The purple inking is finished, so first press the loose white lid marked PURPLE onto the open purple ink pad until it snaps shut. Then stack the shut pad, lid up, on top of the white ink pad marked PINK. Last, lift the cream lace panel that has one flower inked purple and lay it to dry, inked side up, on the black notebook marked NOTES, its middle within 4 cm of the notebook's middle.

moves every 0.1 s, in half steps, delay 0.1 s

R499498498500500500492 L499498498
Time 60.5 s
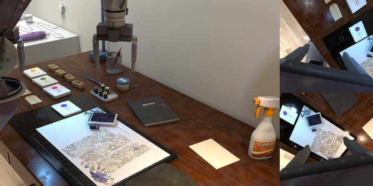C526 R483612528500600500600500494110e438517491 L381625553500600500600500494110e346525510

R488506505501496502500 L496498498
R476520515504492502500 L490500498
R457536530507484505500 L486500499
R443552544511478507500 L482498497
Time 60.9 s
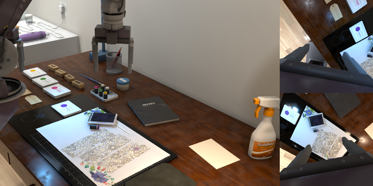C526 R480615531499600502600501498102e438517492 L380625553500600500600500494110e345525510

R434562552512474508500 L479498499
R429566556514474507500 L476498499
R428566557515472509500 L470498499
R429566556516472507500 L466498497
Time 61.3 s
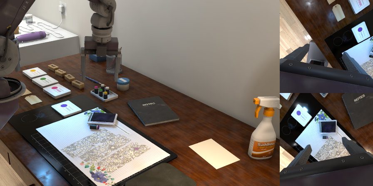C526 R466629542492599509598506517102e438520498 L375625554500600500600500494110e343523510

R428566554516472507500 L465498498
R428566554515472506500 L462498498
R429566556517472504500 L462500498
R428566557519474505500 L465498498
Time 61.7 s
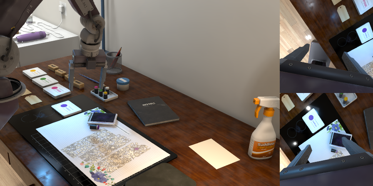C526 R451643554485598516592508537102e438527508 L368625553500600500600500494110e339521509

R429568556519474505500 L469498500
R429568556519474505500 L472498497
R432566556518474503500 L477500498
R437566552518476503500 L480500498
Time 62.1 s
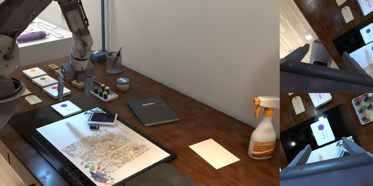C526 R437658566478594524583505555102e436537518 L362625553500600500600500494110e336519509

R447556543517480502500 L483498498
R461542532514486501500 L487498497
R477522519508492501500 L492498496
L496498498
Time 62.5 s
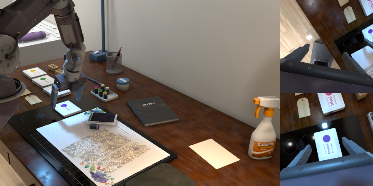C526 R427669574473592530575501566102e434549527 L359625553500600500600500494110e335519508

hold
R499498498
hold
hold
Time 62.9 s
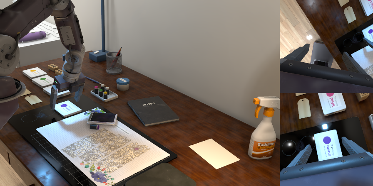C526 R426670574473591530575500566102e434550527 L359625553500600500600500494110e334519508

hold
hold
L497498497
R497496497 L496498495
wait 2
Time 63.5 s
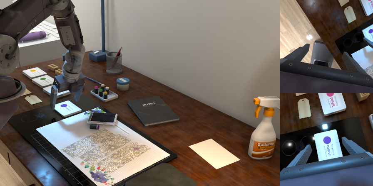C526 R426669574473591530575500566102e434550527 L359625553500600500600500494110e334518508

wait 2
R497504500 L499498498
R497508500
R497510500
R497510497
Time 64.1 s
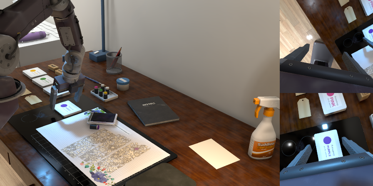C526 R426670575473591530575500566102e433551528 L359625553500600500600500494110e334518508

R497510497
R499508498
R499508498
R499510498
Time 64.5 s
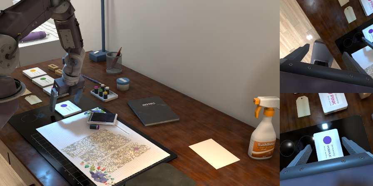C526 R426673574473591530575500566102e434553528 L359625553500600500600500494110e334518508

R499510498
R499510498
R499498498
hold
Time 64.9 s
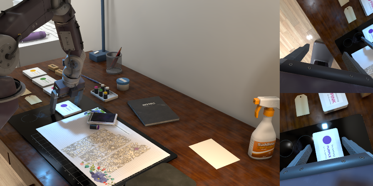C526 R426675574473591531575500566102e434555529 L359625553500600500600500494110e334518508

hold
hold
hold
hold
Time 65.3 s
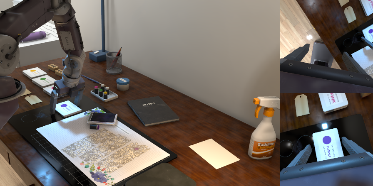C526 R426675575473591530575500566102e434554529 L359625553500600500600500494110e334518508

R499498498500500500478
hold
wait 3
R499498498500500500495
R499498498500500500504
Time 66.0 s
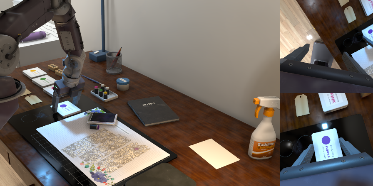C526 R426675575473591530575500566084e434554529 L359625553500600500600500494110e334518508

hold
hold
R497482497
R500460497500498500500
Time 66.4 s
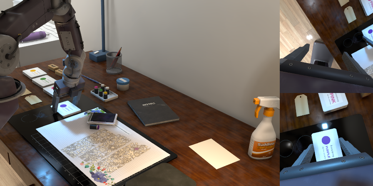C526 R426674574473591530575500566084e434554529 L359625553500600500600500494110e334518508

R515442490499490498500
R532434479499480498500
R547450469499472498500
R556476464497468497500
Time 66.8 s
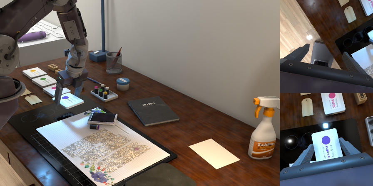C526 R432662571470592527566499575084e437545523 L359625553500600500600500494110e334518508

R560494463497466497500
R560500463497464497500
R559500465499464498500
R559500465499466498500
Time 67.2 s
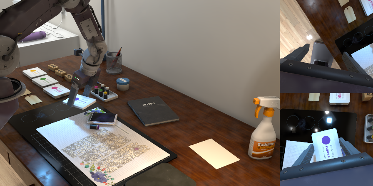C526 R444661565467592518547500588084e444547520 L359625553500600500600500494110e334518508

R559498465500466500500
R557500466498466501500
R556502467500466503500
R554504468501468502500
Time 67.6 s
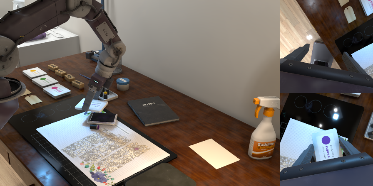C526 R456661557462592509524501597084e451553517 L359625553500600500600500494110e334518508

R542506473501474502500
R529508482501482502500
R515506490
R503502495500498500500
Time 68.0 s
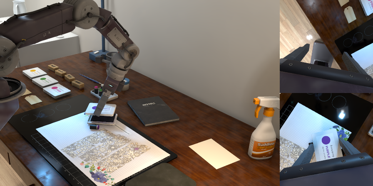C526 R465663553459591503507500600084e457560516 L359625553500600500600500494110e334518508

hold
hold
hold
R500514500
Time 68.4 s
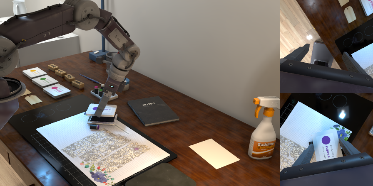C526 R465664552459591503507500600084e457561515 L359625553500600500600500494110e334518508

R501530502
R501534502
R500528500
R499520498
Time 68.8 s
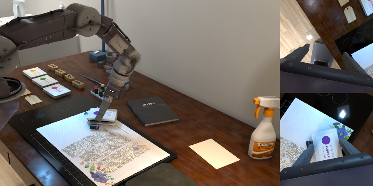C526 R466670553459591502507500600084e458566516 L359625553500600500600500494110e334518508

R497512500
R496510498
R496514498
R496518498
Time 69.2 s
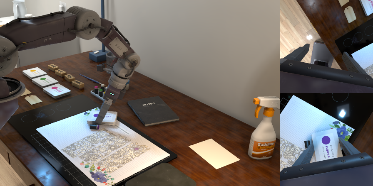C526 R466671553460591503507500600084e458569516 L359625553500600500600500494110e334518508

R496522498
hold
hold
hold
R496504495
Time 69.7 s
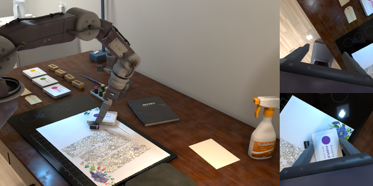C526 R465672553459591503507500600084e458570516 L358625553500600500600500494110e334518508

R498484494
R497454500500500500500
R492426506500502500500
R466432528499510498500
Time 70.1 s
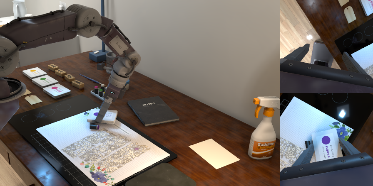C526 R466668553460591503507500600084e458565516 L359625553500600500600500494110e334519508

R441452554499520498500
R428476572499524498500
R424492581500526497500
R424498581502528499500
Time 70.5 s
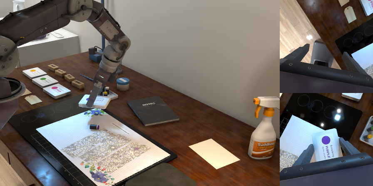C526 R456658563462592506519501598084e451556520 L359625553500600500600500494110e334518508

R423498579502528499500
R423498579502528499500
R421498580503528500500
R422498582503528500500
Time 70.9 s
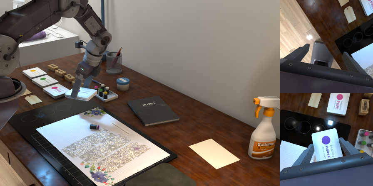C526 R438658583466593515540501592084e437556528 L359625553500600500600500494110e334518508

R422498582503528500500
R424498581504528502500
R424498581504528502500
R423500579503528503500
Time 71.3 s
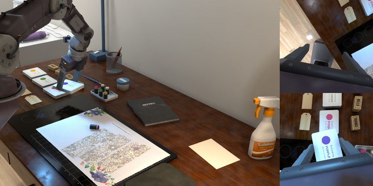C526 R423658598468592521556500583084e429560532 L359625553500600500600500494110e334518508

R426506577503526503500
R446528557504520502500
R470550533504512502500
R489548512
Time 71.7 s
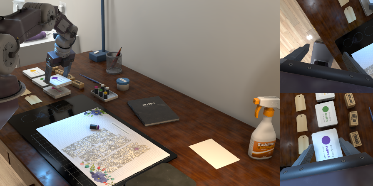C526 R409661613471592527570500572084e419572536 L359625553500600500600500494110e334518508

R500532503
R502514499
hold
hold
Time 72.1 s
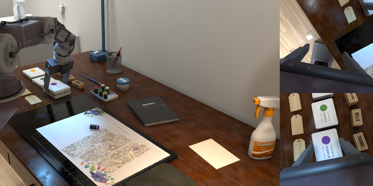C526 R408668615471591529571500570084e418581537 L359625553500600500600500494110e334518508

hold
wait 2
R500500497500500500512
hold
hold
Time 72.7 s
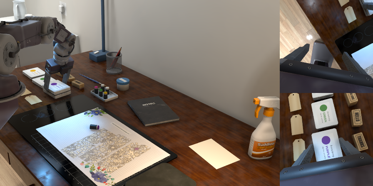C526 R408668615471591529571500570084e418582537 L359625553500600500600500494110e334518508

hold
hold
hold
R497474497
R501452494500502500500
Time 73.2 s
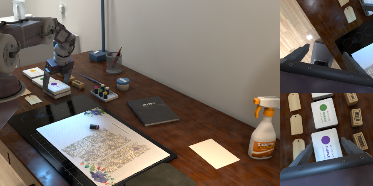C526 R408669615471591529571500570096e418582537 L359625553500600500600500494110e334518508

R513434479497508500500
R528434456493514501500
R544456430488520502500
R557484412484526503500
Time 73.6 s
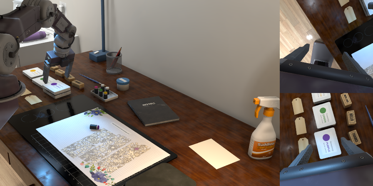C526 R411657611473592529575501566096e420564535 L359625553500600500600500494110e334518508

R563500404483530504500
R566504404483532501500
R566504404483532501500
R565504403484532500500
